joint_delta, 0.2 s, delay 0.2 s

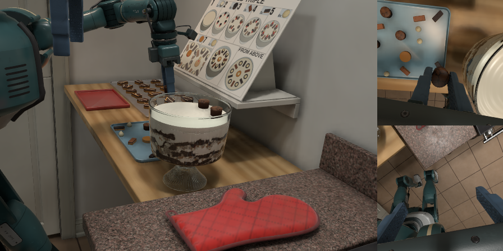R joints 159 61 -110 110 -43 116 -125, 280 -281 394, 0 1 -100, 0 -100 -1, 110. L joints 107 41 -91 105 -83 94 -104, 461 161 212, 14 3 -99, 22 -98 0, 26. Torso joints 398. Camera 391 -877 487, 12 93 -35, 99 -10 7

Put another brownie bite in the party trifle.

L540368540446555540587499
